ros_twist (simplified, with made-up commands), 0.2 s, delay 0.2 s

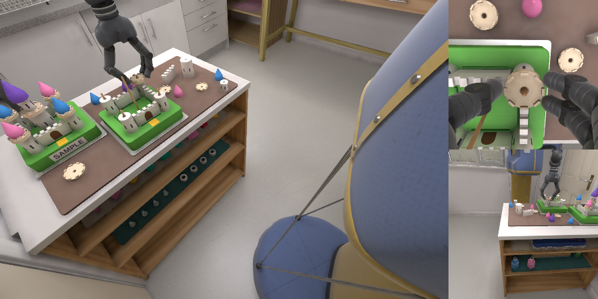R 825 -125 937, 0 -1 -100, -33 -94 1, 45, tips 0 -35 177, 15 32 178, -15 33 178. Camera 250 279 1305, 32 -52 -79, -89 -45 -6

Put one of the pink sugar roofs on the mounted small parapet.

twist: {linear: {x: -0.002, y: 0.002, z: 0.018}, angular: {x: 0.00, y: 0.00, z: 0.00}}
gripper: {position: 0.051}
thumb: {thumb_x: 0.000, thumb_y: 0.000, thumb_z: 0.000}
index: {index_x: 0.000, index_y: 0.000, index_z: 0.000}
middle: {middle_x: 0.000, middle_y: 0.000, middle_z: 0.000}
